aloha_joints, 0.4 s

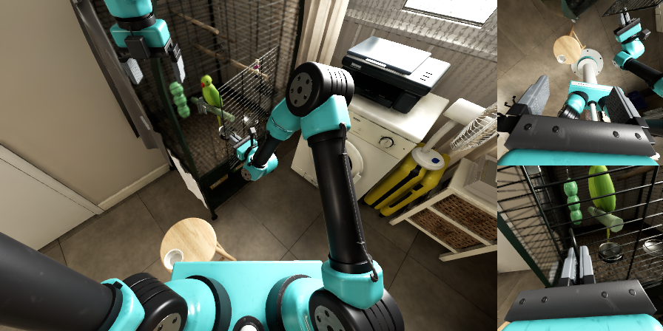R joints -18 59 123 -24 -77 -15, 632 62 887, 72 70 0, 70 -72 0, 5. L joints -25 9 98 -18 83 29, 486 212 1256, 0 0 -100, 0 -100 0, 94. Camera 43 -1 1492, 59 0 -81, -1 -100 0
[-0.442, 0.151, 1.711, -0.317, 1.441, 0.509, 1.00, -0.320, 1.021, 2.143, -0.416, -1.351, -0.269, 0.05]

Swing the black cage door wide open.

[-0.443, 0.151, 1.711, -0.317, 1.441, 0.509, 1.00, -0.144, 0.929, 2.322, -0.612, -1.405, -0.312, 0.00]
